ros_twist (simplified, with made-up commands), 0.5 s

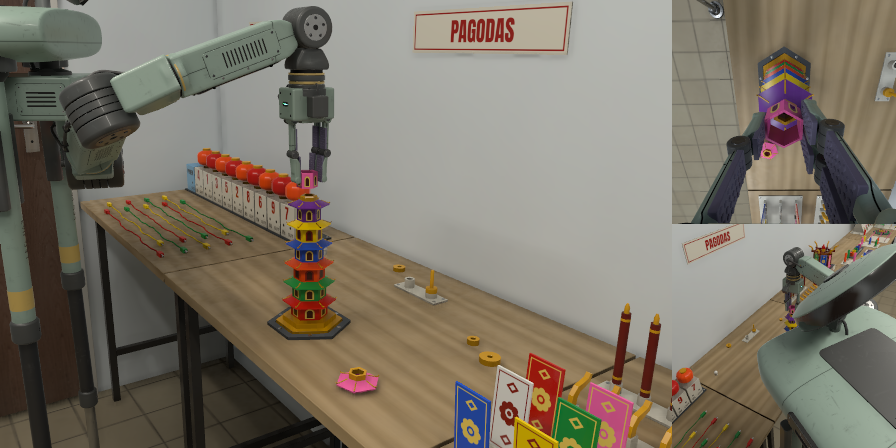R 659 -209 295, 0 0 -100, 87 49 0, 32. Base. Camera 629 -1314 507, 7 96 -27, 100 -7 1

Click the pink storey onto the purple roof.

twist: {linear: {x: 0.004, y: -0.002, z: -0.007}, angular: {x: 0.00, y: 0.00, z: 0.00}}
gripper: {position: 0.000}
cmd_vel: {linear: {x: 0.000, y: 0.000}, angular: {z: 0.000}}
